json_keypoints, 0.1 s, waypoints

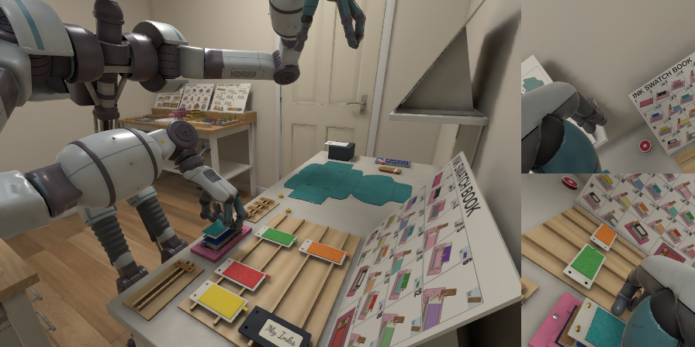R 505 -34 46, 0 -4 -100, 100 1 0, 27, tips 24 25 134, 25 91 135, 9 55 84. L 660 240 496, 0 0 -100, -100 0 0, 119, tips 22 14 152, 30 -130 154, 6 -130 154. Base. Camera 906 -455 412, -51 78 -36, 84 54 -2
{"right": {"points": [505.7, -29.9, 165.9, 481.6, -34.5, 46.1, 528.8, -34.1, 45.9], "thumb": [23.7, 25.4, 133.9], "index": [24.6, 90.7, 135.4], "middle": [8.8, 55.1, 84.3]}, "left": {"points": [659.9, 239.9, 615.6, 590.3, 239.7, 495.7, 729.3, 239.7, 495.5], "thumb": [21.5, 13.6, 151.9], "index": [29.9, -129.7, 153.6], "middle": [5.8, -130.2, 154.5]}, "base": [0.0, 0.0, 0.000]}

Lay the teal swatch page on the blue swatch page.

{"right": {"points": [505.5, -30.6, 161.7, 488.9, -34.6, 41.8, 520.8, -34.4, 41.6], "thumb": [23.6, 28.7, 133.2], "index": [25.6, 87.0, 134.1]}, "left": {"points": [659.8, 239.3, 616.3, 590.4, 239.2, 496.3, 729.4, 239.2, 496.3]}, "base": [-0.1, 0.1, 0.000]}
